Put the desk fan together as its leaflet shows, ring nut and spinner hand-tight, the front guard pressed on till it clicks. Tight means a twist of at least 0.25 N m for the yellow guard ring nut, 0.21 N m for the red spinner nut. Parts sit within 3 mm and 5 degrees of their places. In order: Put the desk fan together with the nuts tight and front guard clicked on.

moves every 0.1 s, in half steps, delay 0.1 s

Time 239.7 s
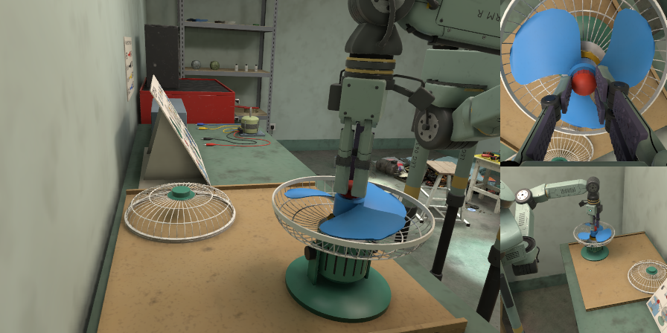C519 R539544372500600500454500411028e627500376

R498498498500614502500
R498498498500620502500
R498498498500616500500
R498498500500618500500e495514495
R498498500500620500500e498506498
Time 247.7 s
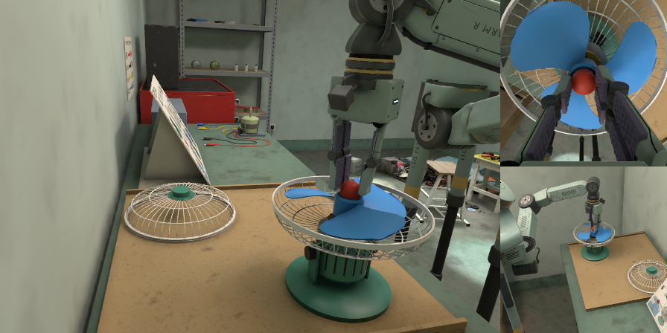C519 R538544372500600500433500574028e625509372

R500498500500618500500e502500500
R500498500500620500500e502494502
R500498500500618500500e500502500
R500498500500616500500e500496502
R500498500500618500500
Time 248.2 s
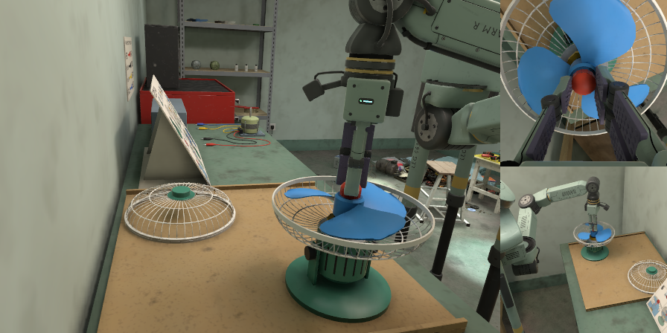C519 R538544372500600500536500593028e625510372

R500498498500618500500e500500500
R500498498502620500500e500500500
R500498498500620500500e500494502
R500498498500618500500e498498500
R500498498500620500500e500494502
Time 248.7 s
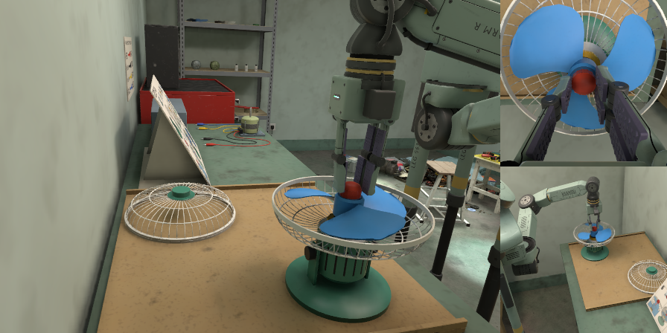C519 R538544372500600500600500508028e625510371

R500498498500618500500e498500500
R500498498498620500500e500494502
R500498498498610500500e500498500
R500498498500572500500
R500498498500528500500
